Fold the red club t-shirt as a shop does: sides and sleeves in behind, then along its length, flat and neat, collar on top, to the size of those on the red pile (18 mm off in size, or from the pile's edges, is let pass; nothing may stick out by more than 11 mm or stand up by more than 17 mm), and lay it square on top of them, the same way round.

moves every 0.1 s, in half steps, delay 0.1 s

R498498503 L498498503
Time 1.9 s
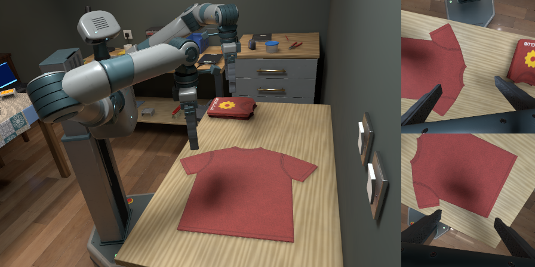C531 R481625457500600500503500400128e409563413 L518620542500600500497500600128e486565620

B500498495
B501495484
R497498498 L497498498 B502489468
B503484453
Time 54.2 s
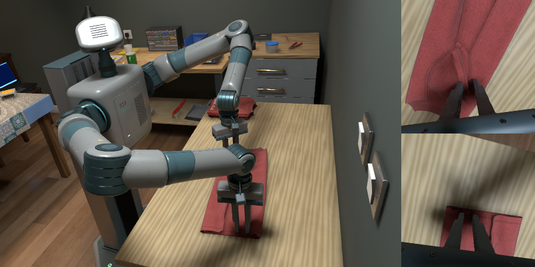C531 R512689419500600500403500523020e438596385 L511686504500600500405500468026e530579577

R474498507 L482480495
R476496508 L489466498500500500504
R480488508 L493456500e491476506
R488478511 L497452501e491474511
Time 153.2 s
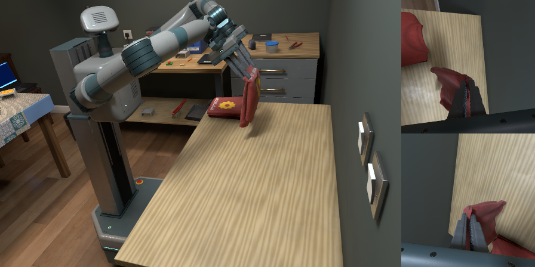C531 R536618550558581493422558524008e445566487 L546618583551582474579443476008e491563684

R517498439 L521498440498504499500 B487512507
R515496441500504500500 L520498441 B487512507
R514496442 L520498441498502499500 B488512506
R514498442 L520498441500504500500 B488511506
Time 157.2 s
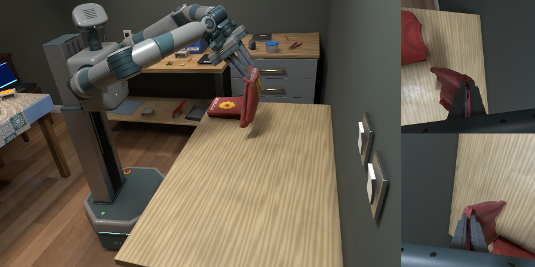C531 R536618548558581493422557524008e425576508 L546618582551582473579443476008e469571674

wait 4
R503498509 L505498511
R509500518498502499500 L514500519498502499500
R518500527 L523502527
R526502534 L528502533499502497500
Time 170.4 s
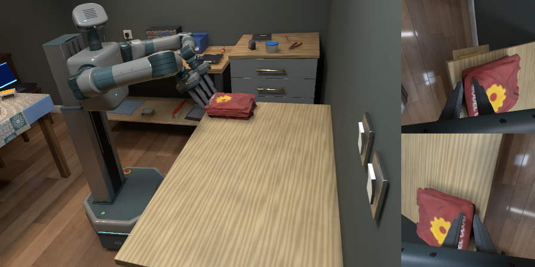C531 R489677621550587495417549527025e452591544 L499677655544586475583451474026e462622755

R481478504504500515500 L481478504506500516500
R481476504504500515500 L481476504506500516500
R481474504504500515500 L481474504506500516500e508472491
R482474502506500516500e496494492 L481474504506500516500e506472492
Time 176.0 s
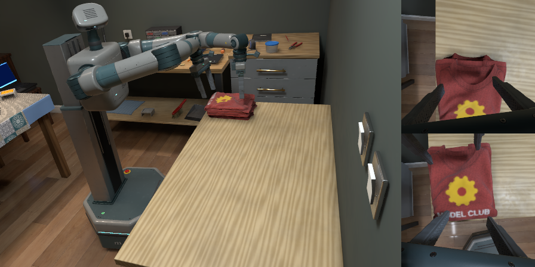C531 R495666634522597493452505413090e455588558 L537668627501600497488497401117e481609693

R511510512493476500500 L493512488504524501500
R508508513494478498500 L494510491503522499500
R507506512496482499500 L496508495503518499500
R504504508496488499500 L497506498503512499500
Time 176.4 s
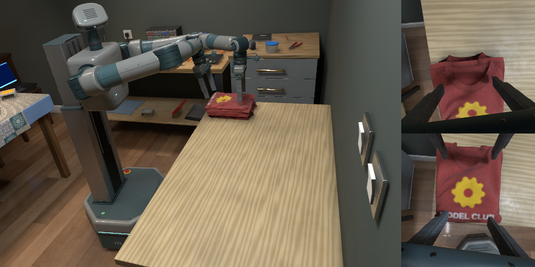C531 R497668636522597492463501407094e456589561 L536670625500600499474499403117e481610690

hold
hold
hold
hold
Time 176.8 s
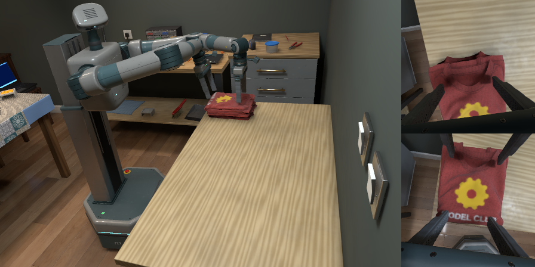C531 R498669637523597492468499405094e456590563 L536672625500600500469500405117e481610689

hold
hold
L496496499
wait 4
L498502499
L498506499500500500503
L498510499
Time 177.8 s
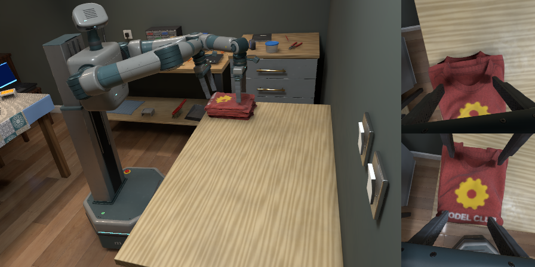C531 R498669637523597492468499405094e456590563 L536671625500600500469500405117e481610689

L500512500
L500514500
L500516500
L498518499
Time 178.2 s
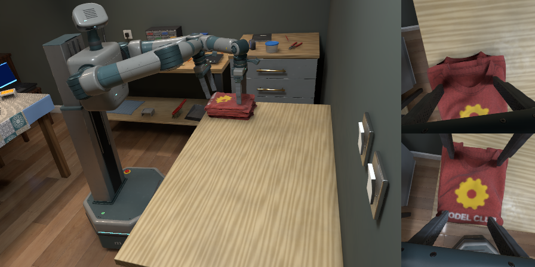C531 R498669637523597492468499405094e456590563 L537674625500600500469500405120e481611689

L498520499
L498518499
L501516498
L501514498
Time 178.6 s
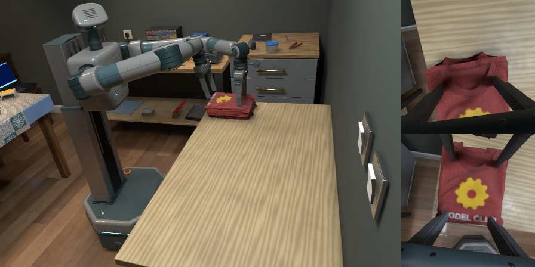C531 R498669637523597492468499405094e456590563 L537677624500600500469500405120e481613689

L499510497
L498506499
hold
hold
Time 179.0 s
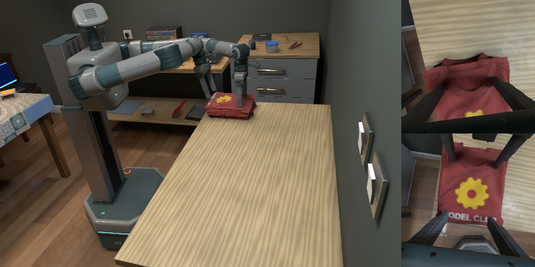C531 R498669637523597492468499405094e456590563 L537679624500600500469500405120e481614688

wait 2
L498500499500500500503
L501500498500500500504
hold
L504498498
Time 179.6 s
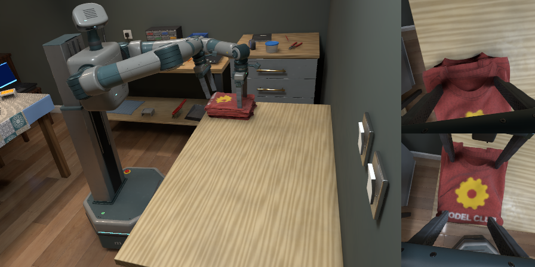C531 R498669637523597492468499405094e456590563 L537679624500600500469500405124e481614688

L504498498
L507498497
hold
L506500499
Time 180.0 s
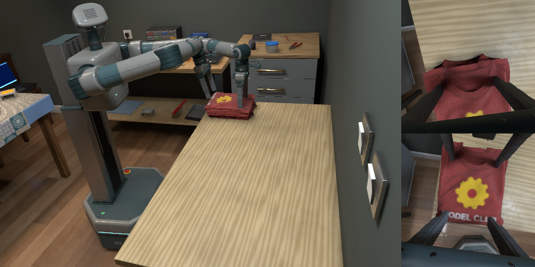C531 R498669637523597492468499405094e456590563 L538679624499600500469500405124e481614687

L504500498
L504500498
hold
hold
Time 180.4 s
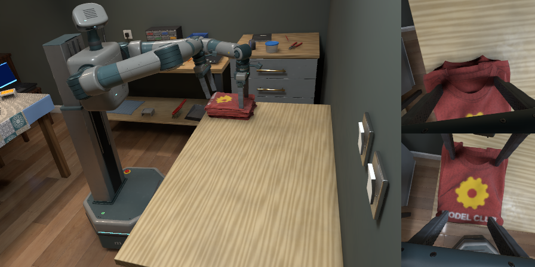C531 R498669637523597492468499405094e456590563 L539679624499600500469500405124e480614685

L498498499
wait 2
L498500499
hold
L498502499
L498504499
hold
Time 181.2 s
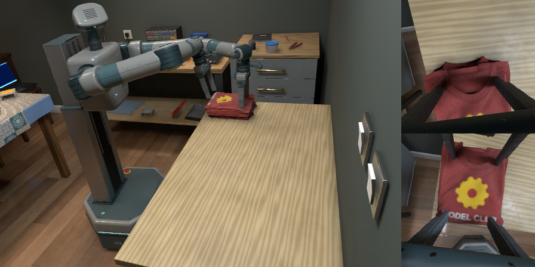C531 R498669637523597492468499405094e456590563 L539679623500600500469500405124e480614685

L500502500
L503502499
L504502498
L504502498
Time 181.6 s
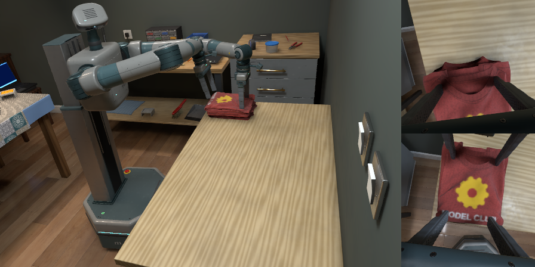C531 R498669637523597492468499405094e456590563 L540680623499600500469500405124e480614684

L504500498
L504500498
hold
L503502499
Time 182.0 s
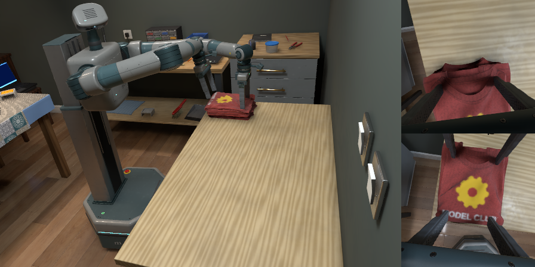C531 R498669637523597492468499405094e456590563 L541680623499600500469500405124e480614683

hold
L500500500
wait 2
L500500500
hold
L503500499
L504500498
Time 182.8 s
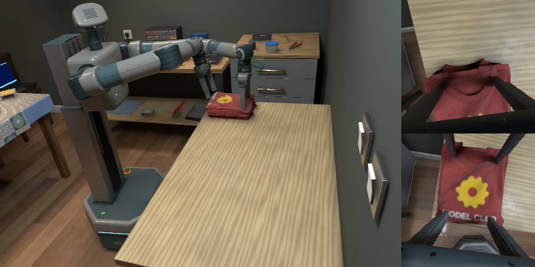C531 R498669637523597492468499405094e456590563 L541680623499600500469500405124e480614682

L506500499
L504500498
L504500498
L504500498
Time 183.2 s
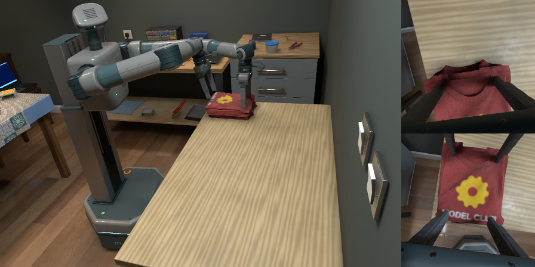C531 R498669637523597492468499405094e456590563 L542680623499600500469500405124e480614681

L504500498
L504500498
hold
hold
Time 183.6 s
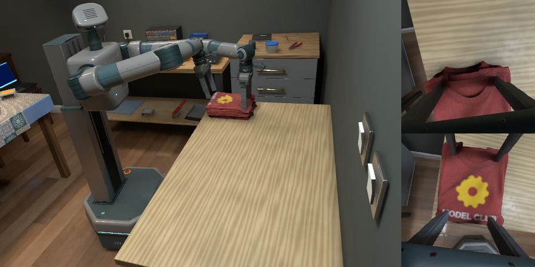C531 R498669637523597492468499405094e456590563 L543680622499600500469500405124e480614679

hold
hold
L499502502498500499500
hold
hold
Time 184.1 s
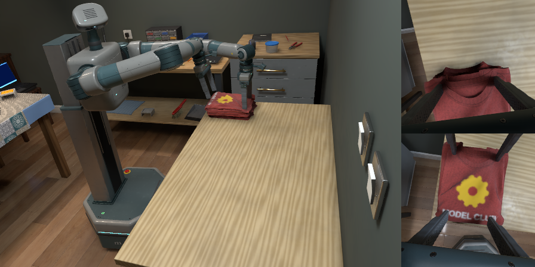C531 R498669637523597492468499405094e456590563 L543680622500600500469500405124e480614679

L497504501498500499500
L500504500
hold
L503502499
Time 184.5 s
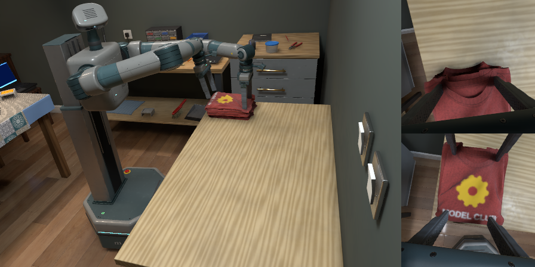C531 R498669637523597492468499405094e456590563 L543680622500600499469499405124e480615680

R498498499
L504502501
L504502501
L506502499
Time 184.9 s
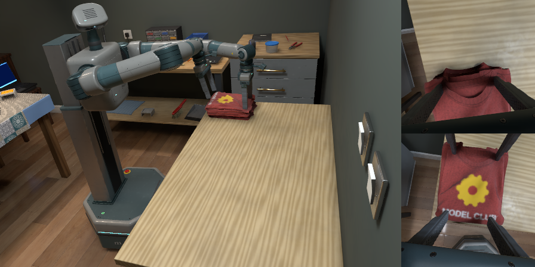C531 R498669637523597492468499405094e456590563 L544680622500600499469499405124e480615679

hold
L504504498
L503502499
hold
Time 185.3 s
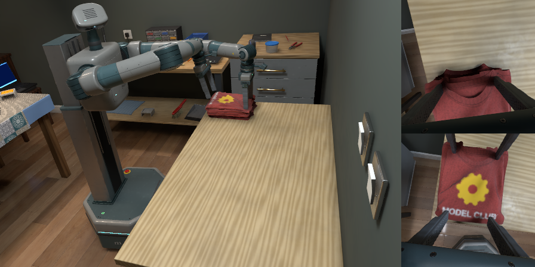C531 R498669637523597492468499405094e456590563 L545680622500600499469499405124e480614677

hold
hold
R498502499502500504490
R501506498503500507473
R502510497505500511500
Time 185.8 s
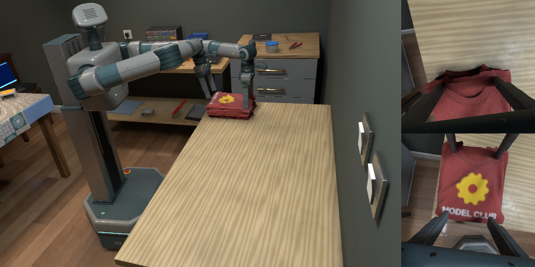C531 R498669637523597492468499405086e456590563 L545680622500600499469499405124e479614677

R504512498506500513484
R504514498504500515500
R504514498504500515489
R502514497504500515500
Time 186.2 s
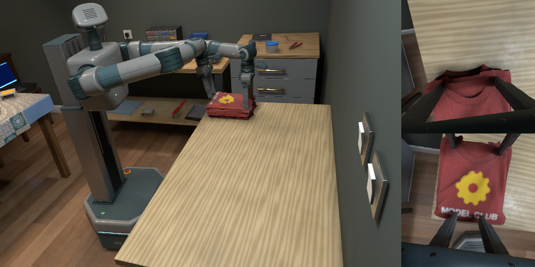C531 R498671637516599495468500405051e457593562 L545680622500600499469499405124e479614677

R502512497504500512500
R502512497503500509500
R498512499
R498516499502500504500
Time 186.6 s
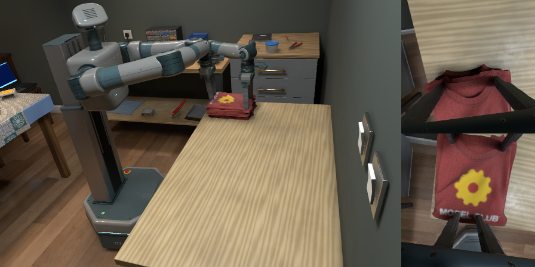C531 R499673636509600497468500405040e458596562 L545680622500600499469499405124e479614677

R498520499
R498524499501500503500
R500524500501500503500
R500520500501500503500
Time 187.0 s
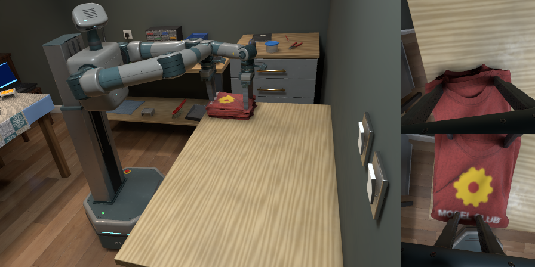C531 R499676636507600498468500405040e458599561 L545680622500600499469499405124e479614677

R498518499501500503511
R498512499
hold
hold
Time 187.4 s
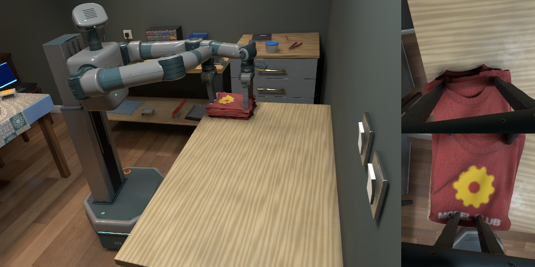C531 R499679636505600498468500405040e458601562 L545680622500600499469499405124e479614677

hold
hold
R498502499500500500511
hold
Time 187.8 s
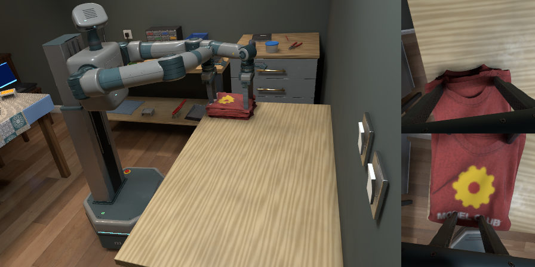C531 R499679636505600498468500405051e458601562 L545680622500600499469499405124e479614677

R498502499500500500512
hold
R499502502500500500511
hold
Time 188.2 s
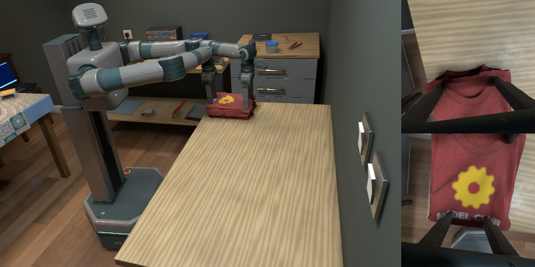C531 R499679636505600498468500405073e458601562 L545680622500600499469499405124e479614677

R499502502500500500512
hold
R498502499500500500511
hold
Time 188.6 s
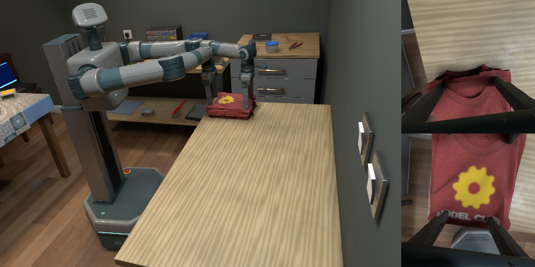C531 R499679636505600498468500405094e458601562 L545680622500600499469499405124e479614677

R498502499500500500512
hold
R498502499500500500512
hold
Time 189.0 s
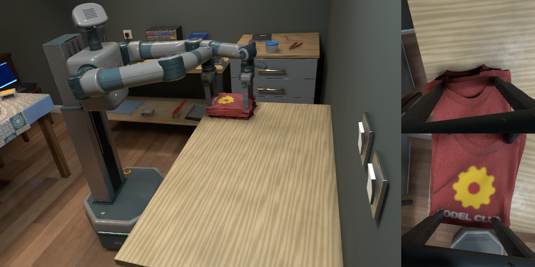C531 R499679636505600498469500405116e458601562 L545680622500600499469499405124e479614677

hold
R500504500
R500506500
R500508500
R498508499
R498508499
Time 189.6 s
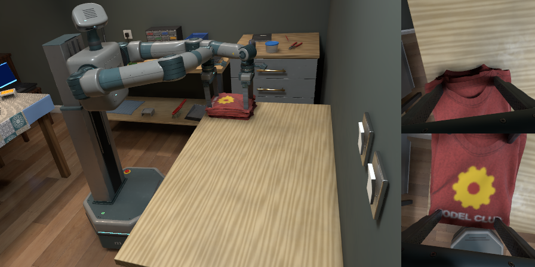C531 R499680636505600498469500405127e458601562 L545680622500600499469499405124e479614677

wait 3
R498502499
R500496500
R500488500
R500482500500500500497
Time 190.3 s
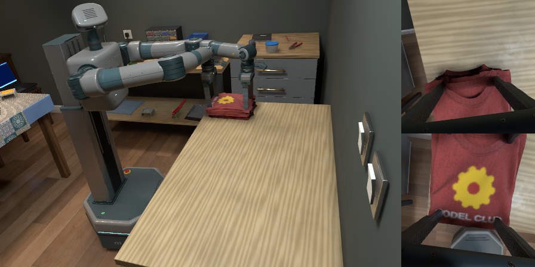C531 R499679636505600498469500405127e458601562 L545680622500600499469499405124e479614677

R500476500
R501470498499500497490
R501468498498500496496
R502466497499500494490
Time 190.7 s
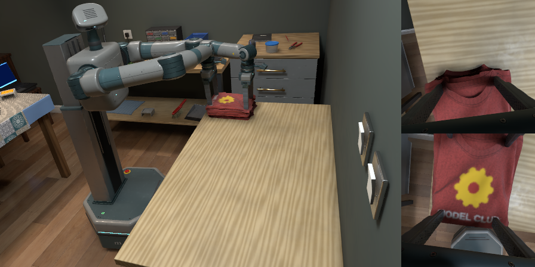C531 R499676636506600498469500405119e458600562 L545680622500600499469499405124e479614677

R504464498499500494496
R504464498497500493506
R504468498497500493500
R504472498497500493495
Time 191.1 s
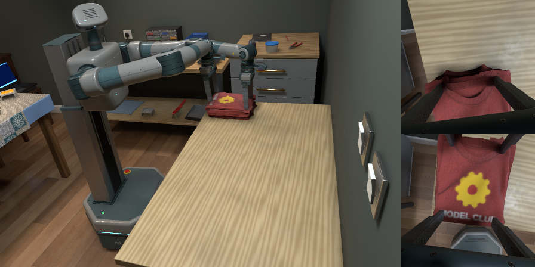C531 R500671636509600497469500405114e458596561 L545680622500600499469499405124e479614677

R504474498497500493500
R504478498499500494500
hold
hold
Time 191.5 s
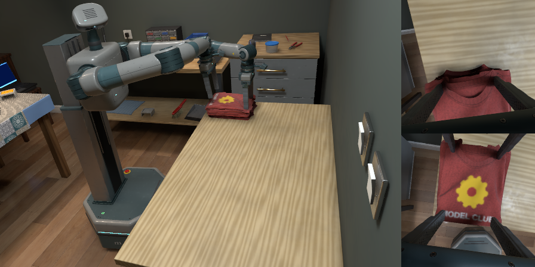C531 R501667636512599496469500405110e457593562 L545680622500600499469499405124e479614677

hold
hold
L499494502
L497486501
L497478501
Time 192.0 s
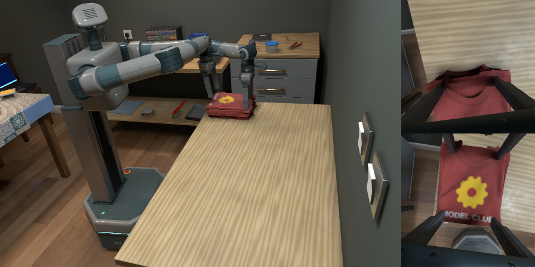C531 R501667636513599496469500405110e457592562 L545680622500600499469499405124e479614677

L494472501
L493466503
L492464502
L489466502
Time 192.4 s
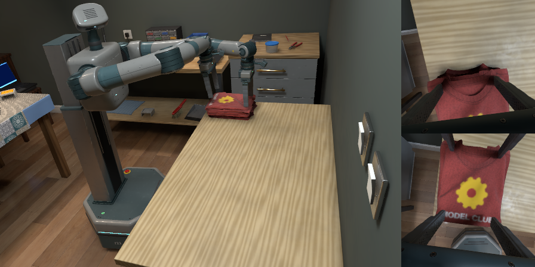C531 R501667636513599496469500405110e457592562 L545676622500600499469499405124e480612678

L486468503503500499500
L482470505
L478470504
L474470507
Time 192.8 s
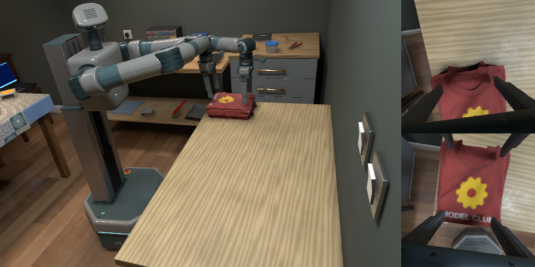C531 R501667636513599496469500405110e457592562 L543671622500600500469500405124e480610679

L470468509
L466468508
L465468510
L463470509
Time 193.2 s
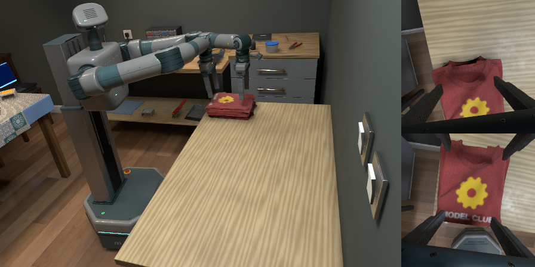C531 R501667636513599496469500405110e457592562 L539667624501600500469500405124e480607685

L467472509
L477480506
hold
hold
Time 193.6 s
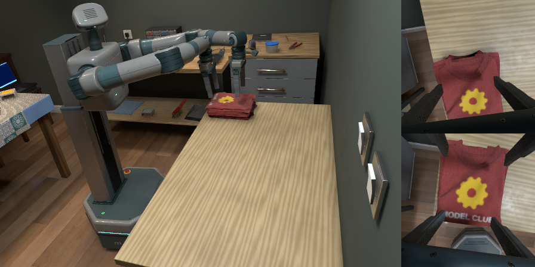C531 R501667636513599496469500405110e457592562 L535663625501600500469500405124e480605690

R498498499
L496498499
hold
L497498501500500500493
L509498511498500499500
L521498523498500496483
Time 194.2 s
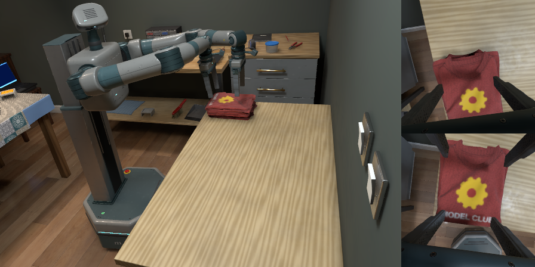C531 R501667636513599496469500405110e457592562 L535663625500600500469500405117e480605691

L532500535497500493500
L539502543498500492488
L544504546498500492500
L548504551498500492487
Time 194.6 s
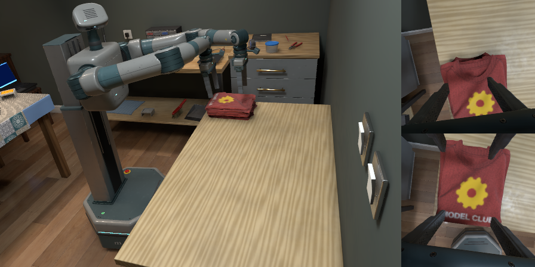C531 R501667636513599496469500405110e457592562 L540663630503600499469500405093e480605693

L548506551497500491500
L548508551498500489489
L546512550498500489500
L546514547498500492492
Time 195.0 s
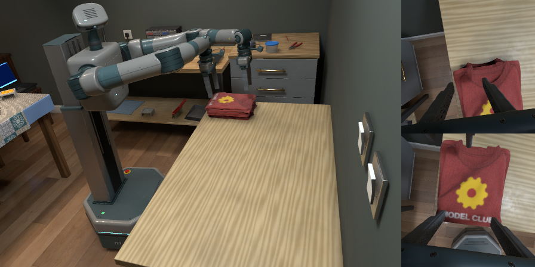C531 R501667636513599496469500405110e457592562 L548664638508600497469500405069e480606697

L542516542498500492500
L535518538498500492494
L531522533
L524524528499500494497
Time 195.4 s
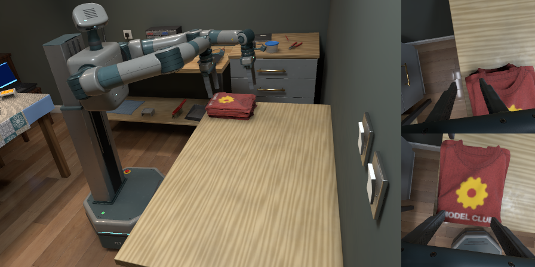C531 R501667636513599496469500405110e457592562 L555667645512599496469500405055e480608700

L520524520
L513524516498500496500
L509522511
L504522508499500497500
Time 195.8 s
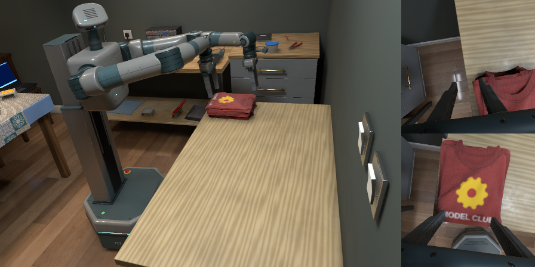C531 R501667636513599496469500405110e457592562 L559671648514599495469500405052e480610702

L502520504
L501518503
L500512500
hold
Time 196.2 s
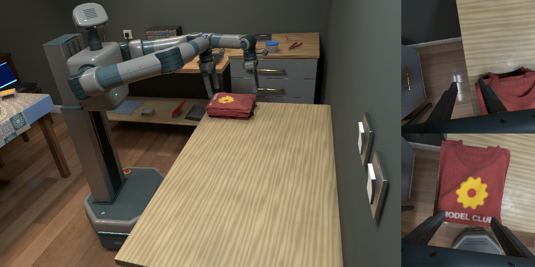C531 R501667636513599496469500405110e457592562 L559675649514599495469500405052e480612703

hold
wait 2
L496502499
L496504499
L496510499
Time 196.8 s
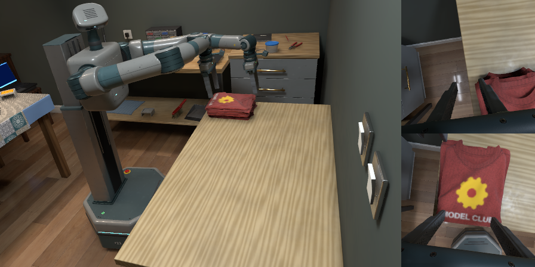C531 R501667636513599496469500405110e457592562 L560676649515599495469500405052e480613703

L496512499
L496514499
L496516499
L496516499
